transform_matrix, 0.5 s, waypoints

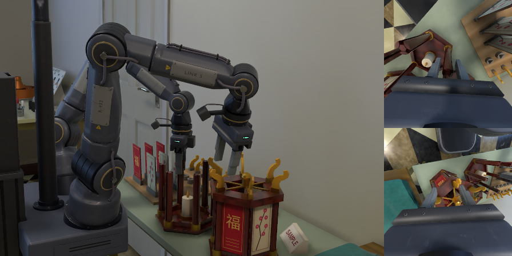R 322 -408 292, 1 29 -96, 1 96 29, 56. L 399 -20 156, 0 0 -100, 65 76 0, 37. Base. Camera -312 -1381 642, 47 85 -22, 88 -48 2
right matrix: -1.000 0.010 0.009 0.322 0.012 0.956 0.294 -0.408 -0.005 0.294 -0.956 0.292; gripper: 0.056
left matrix: -0.759 0.651 -0.002 0.399 0.651 0.759 0.002 -0.020 0.003 0.000 -1.000 0.156; gripper: 0.037
base: 0.000 0.000 0.000

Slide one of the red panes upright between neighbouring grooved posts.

left matrix: -0.736 0.677 -0.001 0.397 0.677 0.736 0.001 0.012 0.001 0.000 -1.000 0.228; gripper: 0.030
